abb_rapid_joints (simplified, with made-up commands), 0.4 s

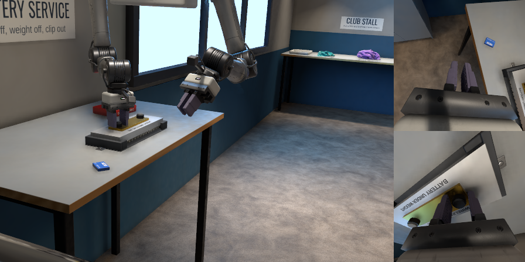R joints 1 -5 -37 92 -4 -96 155, 335 14 68, 0 0 -100, 88 -48 0, 36. L joints -2 21 2 105 39 -61 155, 493 302 179, 64 -31 -70, -44 -90 0, 12. Torso joints 609. Base. Camera 1587 646 442, -93 -26 -27, -29 96 5
T_ROB_R: MoveAbsJ [1.1,-5.4,-36.5,92.1,-3.7,-96.2,154.8], v10, fine, tool0;
T_ROB_R: g_MoveTo 36.0;
T_ROB_L: MoveAbsJ [-2.0,20.8,1.5,105.5,39.0,-61.1,155.3], v10, fine, tool0;
T_ROB_L: g_MoveTo 12.2;
Set_torso [609.2];
Set_base [0.0,0.0,0.0];

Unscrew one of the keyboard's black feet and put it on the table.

T_ROB_R: MoveAbsJ [1.2,-5.3,-36.5,92.0,-3.6,-96.2,154.8], v10, fine, tool0;
T_ROB_R: g_MoveTo 0.0;
Set_base [-0.2,0.0,0.0];
